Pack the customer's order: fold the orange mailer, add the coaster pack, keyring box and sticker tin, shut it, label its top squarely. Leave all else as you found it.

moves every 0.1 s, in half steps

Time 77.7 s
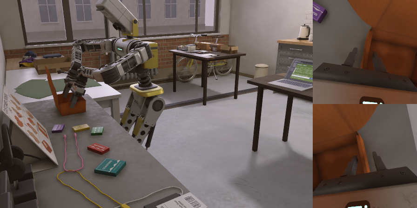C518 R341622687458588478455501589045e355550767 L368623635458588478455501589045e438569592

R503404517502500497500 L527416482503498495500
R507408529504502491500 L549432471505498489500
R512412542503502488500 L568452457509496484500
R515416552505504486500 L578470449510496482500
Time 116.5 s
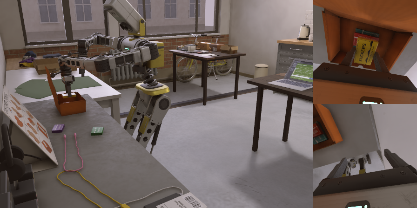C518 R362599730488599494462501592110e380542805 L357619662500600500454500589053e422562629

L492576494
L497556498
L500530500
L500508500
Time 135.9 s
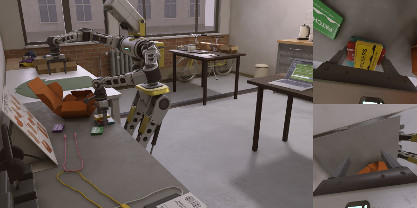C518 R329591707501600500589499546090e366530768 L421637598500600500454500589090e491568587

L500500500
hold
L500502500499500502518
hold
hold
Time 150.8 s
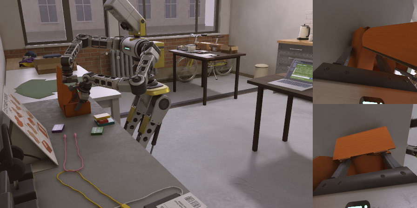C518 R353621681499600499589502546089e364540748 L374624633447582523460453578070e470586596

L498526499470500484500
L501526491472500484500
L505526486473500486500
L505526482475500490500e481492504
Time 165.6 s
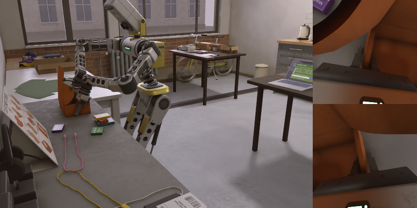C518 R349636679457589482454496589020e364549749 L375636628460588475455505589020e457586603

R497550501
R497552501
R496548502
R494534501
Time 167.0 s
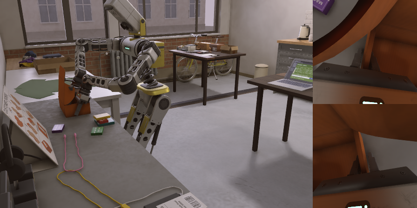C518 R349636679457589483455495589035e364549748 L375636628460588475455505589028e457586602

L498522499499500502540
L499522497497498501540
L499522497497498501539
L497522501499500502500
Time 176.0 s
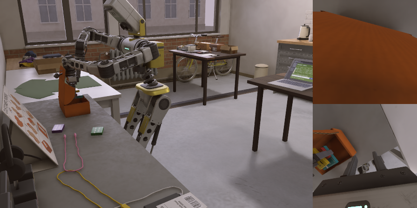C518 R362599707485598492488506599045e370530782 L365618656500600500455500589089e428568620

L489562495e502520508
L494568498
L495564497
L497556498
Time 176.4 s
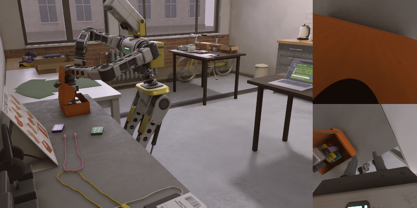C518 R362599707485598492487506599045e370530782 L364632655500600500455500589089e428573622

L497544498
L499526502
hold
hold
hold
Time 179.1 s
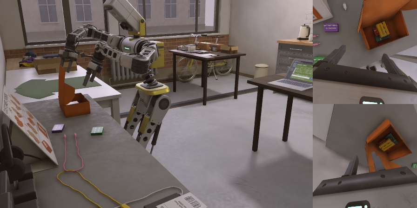C518 R346583689474592470596521481040e370524776 L397590629450587501512506599108e477557586

L444498447494518540500
L438508463497510522500
L465506483
hold
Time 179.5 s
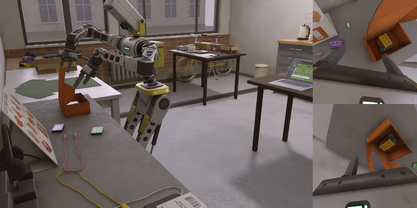C518 R346584689474592470596520481040e370524776 L388590623438579503518510598108e483559586

L502498501500500500500
hold
hold
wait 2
R494522491505504489500 L477526501501496498460
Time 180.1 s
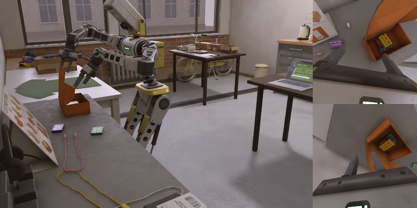C518 R346584689475592471596520480040e370524776 L388591623438579503517510598106e483559586

R490544483509506480500 L457552502502494497460
R486564478507504483500 L454558500502496497460
R489564480 L466544501500498500472
R495540489 L482524502
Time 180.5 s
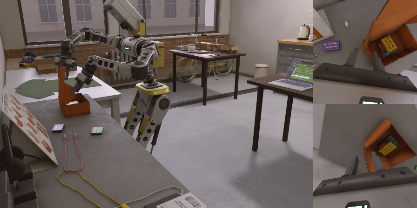C518 R344596684484595475597511478040e367529768 L379602623440580502515509599040e475565587

R498514496
hold
hold
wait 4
R500500500500500500460 L500500500500500500460
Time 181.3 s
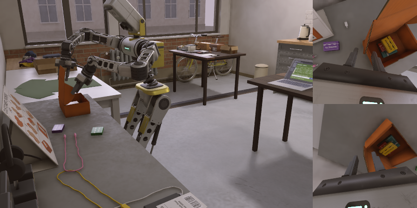C518 R344597684483595475597511478040e366530767 L379602623439580502515509599040e475565588

hold
hold
hold
hold
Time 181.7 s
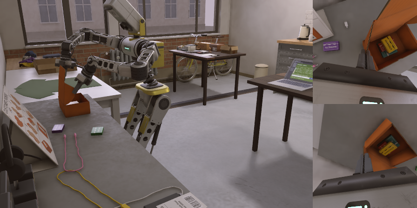C518 R344597684483595475597511479002e366530767 L379602623439580502515509599002e475565588

hold
R502500501500504500500 L502500501500498500500
R506500499498516499500 L501500506502488501500
R512500496496532499500 L501500513503476502500
R522502493491550499500 L501504520504464505500
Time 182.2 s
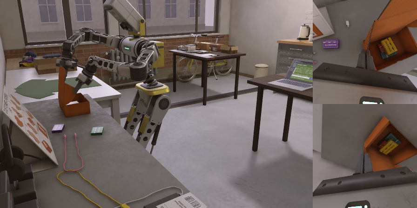C518 R345597684481595475594510467002e366529767 L379602625439579497505508600002e473566588

R527504489488560499500 L502506526504456508500e465516512
R529506486486566503500 L502508528504452512500
R532510485482568505500 L502510528504452515500
R532512485477564509500e503488468 L502514528504454519500
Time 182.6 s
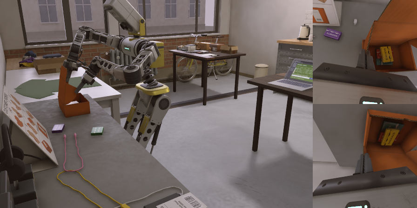C518 R351599681467592478567506426002e367527762 L379603630436574477470504595002e465572592

R529514486475558512500e501494467 L502516528501458523500
R525516488474550514500e499504466 L502518526501464527500
R523520491474542516500 L502520521498472528500
R520522499478524521500 L507524515492484529500
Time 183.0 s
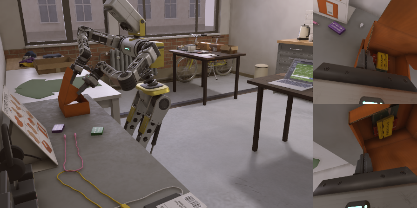C518 R357602679449583477535496406002e367527755 L380607636432560458445495583002e458582599

R517524504483508525500 L509526508488494528500
R514524507485502526500 L511526505487500525500e518522505
R513520506487500523500 L508522503489502524500e515514503
R508512503494500513500 L506514502494500513500e508510503
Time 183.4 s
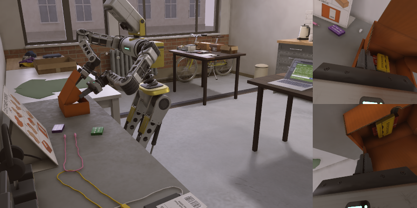C518 R360607680433568470533491406002e366533750 L382612637422541452445491583002e461587601

L502506501498500503500
R498500499500500500500
hold
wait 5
R501498498
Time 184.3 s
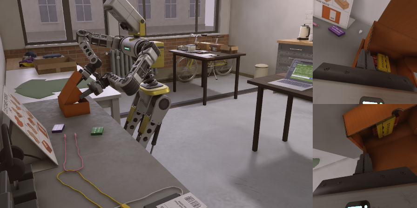C518 R360608680432567469533491406002e365533750 L382612637422539452444491583002e461588601

hold
hold
hold
R503506502497498508500 L502508501495502507500
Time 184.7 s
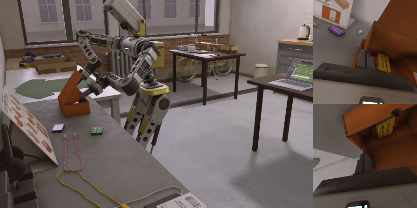C518 R360608680432566469533491406002e365533750 L382612637421539452444490583002e461588601

R505512503495496514500 L504514501489504512500
R505514506499492516500 L505516496486508510500
R503512507504490515500e500502486 L506512495487512505500
R502506504504492508500 L505508496492508502500
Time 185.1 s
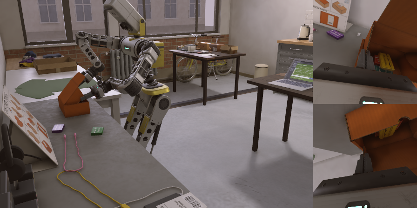C518 R361610681427558465540495408002e365536747 L383615636416529454450495587002e464588600

hold
hold
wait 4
R500500500500500500540
R500500500500500500540
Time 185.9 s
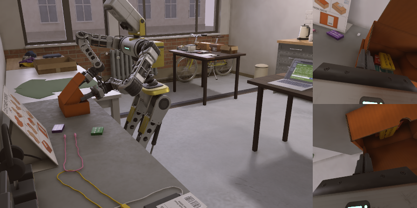C518 R361610681426558465540495408016e365536747 L383615636416528454450495587002e465588600

R500500500500500500540
R500500500500500500537 L500502500500500500500
hold
hold
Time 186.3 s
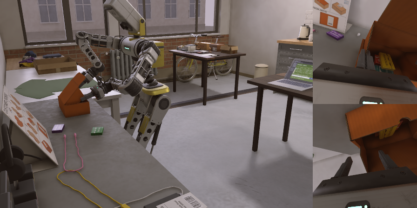C518 R361610681426558465540495408079e365536746 L383615636416528454451495587002e465588600

R509488516508494491500
R524466539523486474500
R519460557533472469500
R492470565537456474500
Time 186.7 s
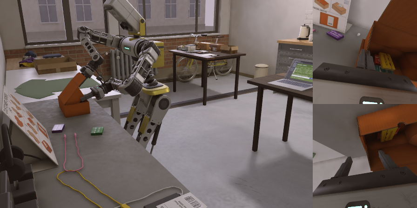C518 R364605689439572467550502413079e367526759 L383615636416528454451495587002e465588600

R469482566536448479500e542438623
R468482546530448484500e546438578
R474478524526450486500e539444534
R475476515527454489500e526464518
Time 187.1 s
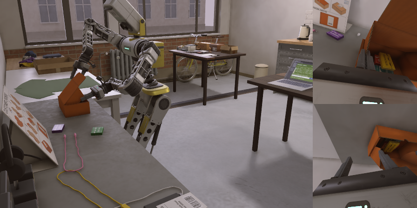C518 R358600699463587467579511440079e376513777 L383615636416528454450495587002e465588600

R477474506527452489500e507498515
R479470488527446489500e487528505
R481464475528442490500e472542491
R482460470532436488500e465546466
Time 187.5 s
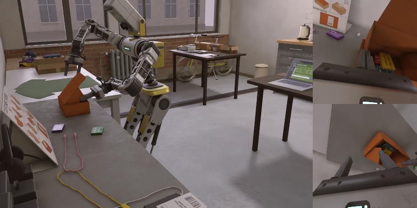C518 R353593697481595474596513476079e374517778 L383615636416528454450495587002e465589600

R477450467536424486500e469530432
R478448458539418483500e478510398
R486452447537424482500
R505468433528444480500
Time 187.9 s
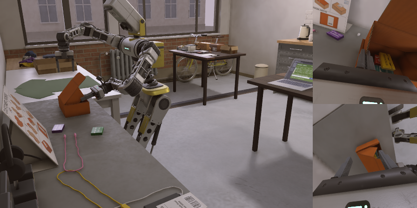C518 R349583688502600497594499534079e369521758 L383615636416528453450495587002e465589600

R528490420519472479500
R545506410514492480500
R550512406511500481500
R550520427509502484500
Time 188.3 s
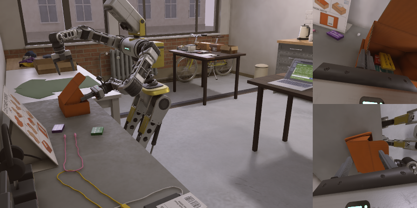C518 R358582669518598510587479544079e372526732 L383615636416528453450495587002e465589600

R550538476
R543546512499500497500
R528542519502500494500
R516536509503502492500
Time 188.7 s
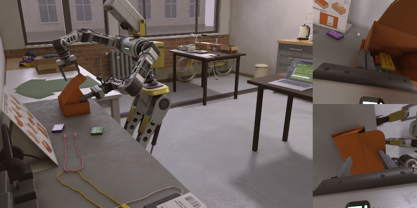C518 R367591667524596512586473543079e372530730 L383615637416528454451495587002e465589600

R511534505e496508502
R505534503497500505500
R499534502491500516500
R492536497489500524500
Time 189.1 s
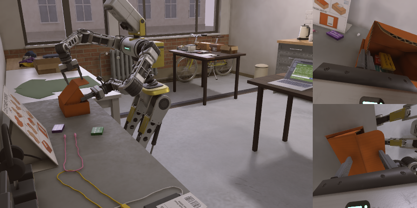C518 R369597668522597510587476543080e371530732 L383616636416527454451495587002e465589600

R483534493489500524500
R478532490490500518500
R474532489497500508500
R470532487503500495500
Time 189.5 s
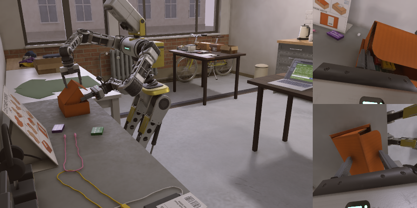C518 R366603667511599506589487545080e370531733 L383616636416528453450496587002e465588600

R469530486510500482500
R475524487511500481500
R486518493505500489500
R494514498
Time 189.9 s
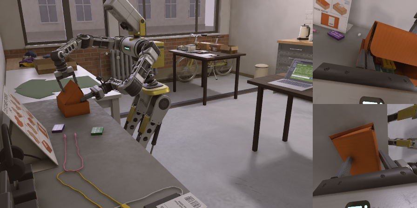C518 R361607664522597512586475544080e372539725 L383616636417528452449496586002e464589600

hold
hold
R497508501501502498491 L501500503503504499514
hold
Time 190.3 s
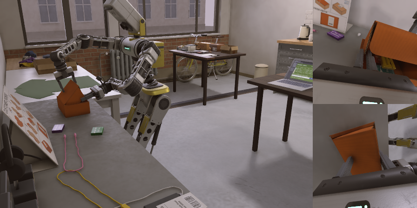C518 R361607664523597511586475543072e372539725 L383616636416528453450496587016e465589600

hold
R501508503500500500500 L498500499
R497506501500498500500 L511498505
R494502498499492502500 L537498520
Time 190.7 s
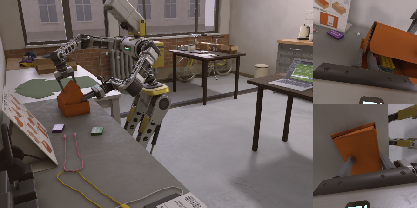C518 R361607664522597511586475545072e372539725 L385615638416529454451495587016e465588600

R491500499498490503500 L555498511
L551498467499500497500e549478471
R497504501498500506500 L540496428500500493500e565450455
R501510503494500513500 L528492413499500487500e572436452
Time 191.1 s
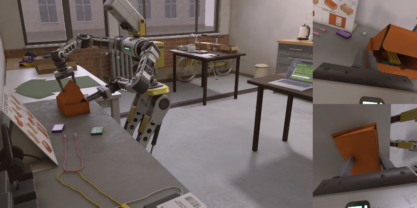C518 R361607664518598510585480548071e372539725 L396614629417532454451497587016e475584595

R505518503488500521500 L518486413502500482500e569430460
R507522505485500526500 L506480414507500478500e563426468
R505524506484500528500 L499480417511500476500e557430476
R505526506485500529500 L498480418513500477500e552436485
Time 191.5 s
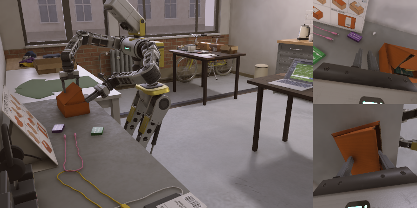C518 R362612665499600499587502549071e370533733 L397610611423547457451500587016e489569587

R504526505487500523500 L497484437510500482500
R505522503491500513500 L497492469
R505520503495500507500 L498498492
R505522503
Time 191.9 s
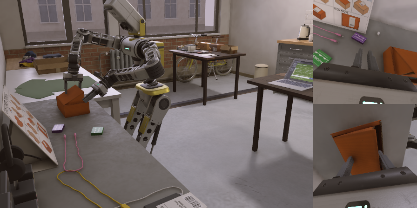C518 R363615666488599492586515549072e369530735 L397608604426553458451500587016e494563586

R504520505502500501500
hold
hold
hold
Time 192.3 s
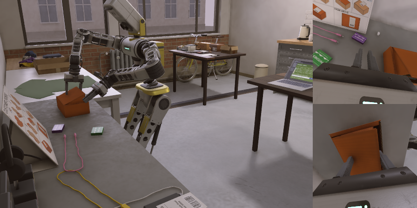C518 R364616666486599492586516549072e369530735 L397608604426553458451500587016e494563586

R502508501500500500500
R502510501498500503500e502496497
Re503494495
R502506501500500500500
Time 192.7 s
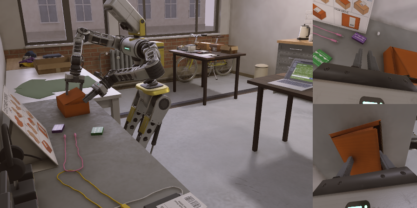C518 R364617666483598491585519548072e370529735 L397608604426553458451500587016e494563586

hold
hold
R505504503505500489523 L500500500500500500518
R508504506511500481500
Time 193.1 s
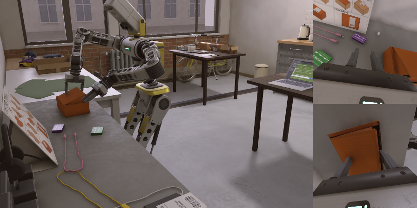C518 R365617666487599493586515549095e370529735 L397608604426553458451500587034e494563586

R507504505512500479500
R507504505512500479500
R508508506514500476500
R507508505515500474500
